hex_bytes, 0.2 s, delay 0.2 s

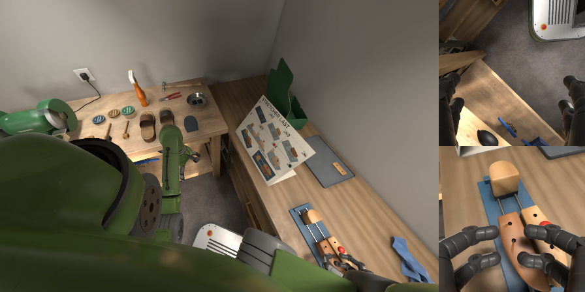R 439 703 -39, 3 71 71, 100 -4 -1, 27, tips 18 -21 130, 18 21 131, -18 18 126, -18 -22 131. L -157 673 335, 8 100 2, -45 5 -89, 126, tips 18 74 147, 18 -74 147, -18 -74 147, -18 74 147. Base. Camera 1591, 0 83 56, 100 0 0

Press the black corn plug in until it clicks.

86D805797800800800AE080078C8058008697FD8008AE8018007978008008008008008008000008008008008008008008008008008008008007FE8017FD
